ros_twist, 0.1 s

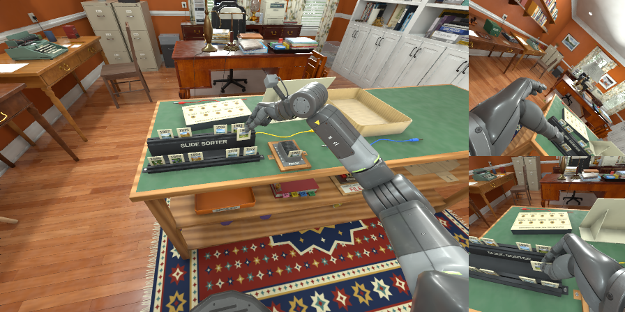R 599 -154 134, 4 60 -80, 99 -13 -4, 0, tips 16 40 124, 17 53 126, 6 45 64, -10 42 56, -22 41 51. L 325 370 336, 71 -67 -20, -69 -73 0, 96, tips 15 12 123, 21 -106 124, 4 -106 125, -13 -107 122, -28 -104 102. Base. Head -10 37. Camera 128 -15 482, 69 -14 -71, -18 -98 2

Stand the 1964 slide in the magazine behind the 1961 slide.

right_twist: {linear: {x: -0.066, y: -0.213, z: -0.014}, angular: {x: 0.00, y: 0.00, z: 0.00}}
right_gripper: {position: 0.000}
right_thumb: {thumb_x: 0.000, thumb_y: 0.000, thumb_z: 0.000}
right_index: {index_x: 0.000, index_y: 0.000, index_z: 0.000}
right_middle: {middle_x: 0.000, middle_y: 0.000, middle_z: 0.000}
right_ring: {ring_x: 0.000, ring_y: 0.000, ring_z: 0.000}
right_little: {little_x: 0.000, little_y: 0.000, little_z: 0.000}
left_twist: {linear: {x: 0.000, y: 0.000, z: 0.000}, angular: {x: 0.00, y: 0.00, z: 0.00}}
left_gripper: {position: 0.096}
left_thumb: {thumb_x: 0.000, thumb_y: 0.000, thumb_z: 0.000}
left_index: {index_x: 0.000, index_y: 0.000, index_z: 0.000}
left_middle: {middle_x: 0.000, middle_y: 0.000, middle_z: 0.000}
left_ring: {ring_x: 0.000, ring_y: 0.000, ring_z: 0.000}
left_little: {little_x: 0.000, little_y: 0.000, little_z: 0.000}
cmd_vel: {linear: {x: 0.000, y: 0.000}, angular: {z: 0.00}}
head: {pan: 0.00, tilt: 0.00}
